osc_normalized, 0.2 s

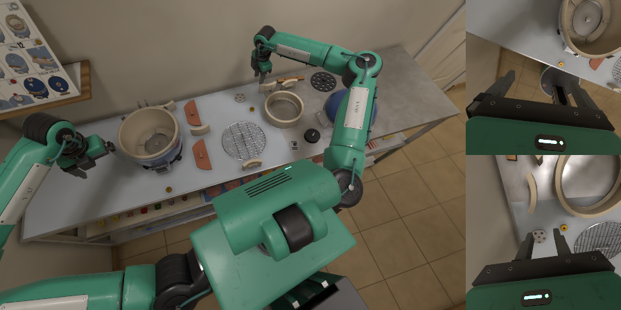R 675 -386 147, 0 1 -100, -99 10 0, 40. L 478 325 318, 0 0 -100, 0 -100 0, 110. Base. Camera 63 87 940, 37 -19 -91, -48 -87 -1

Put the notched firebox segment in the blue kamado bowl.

[0.019, -0.251, -0.144, -0.003, -0.009, -0.166, 0.28, 0.000, 0.000, 0.000, 0.000, 0.000, 0.000, -1.00, 0.000, 0.000, 0.000]
